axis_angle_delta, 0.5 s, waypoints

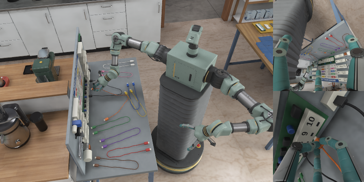R 336 -680 93, 56 -55 -62, -44 44 -78, 5, tips 0 -4 140, 14 3 144, -13 3 144. L 383 230 286, -2 -53 -85, 88 39 -27, 142, tips 0 82 147, 71 -41 147, -71 -41 147. Base. Camera 1120 437 1491, -51 -43 -74, -61 79 -4

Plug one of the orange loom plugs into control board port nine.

right position: 1.0 -0.9 0.2; gripper: 1.5; thumb: 0.0 0.6 -0.3; index: -3.5 -1.0 -2.7; middle: 3.5 -0.9 -2.8
left position: 0.0 0.0 0.0; rotation: 0.66 0.29 -0.70 0.2
base: 0.0 0.0 0.0
